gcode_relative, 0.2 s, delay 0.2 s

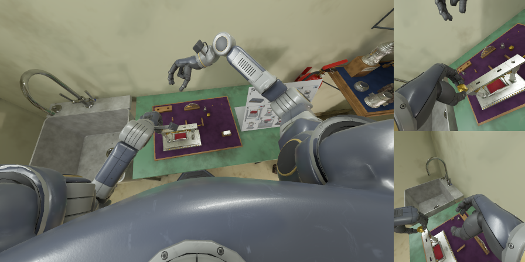R 501 15 378, -41 49 -77, 77 64 0, 40, tips 15 19 124, 24 74 125, 6 75 125, -10 40 66, -21 39 60. L 362 123 269, 1 -1 -100, -100 0 -1, 16, tips 15 -31 124, 24 -62 125, 7 -61 125, -10 -43 55, -22 -42 51. Base. Head -9 67. Camera 91 -9 824, 38 -6 -92, -15 -99 0

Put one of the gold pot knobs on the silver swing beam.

T1 G91 G1 X0.0 Y0.0 Z0.0 A0.0 B0.0 C0.0 S40.2
T2 G91 G1 X0.9 Y-1.2 Z-5.2 A0.0 B0.0 C0.0 S1.1
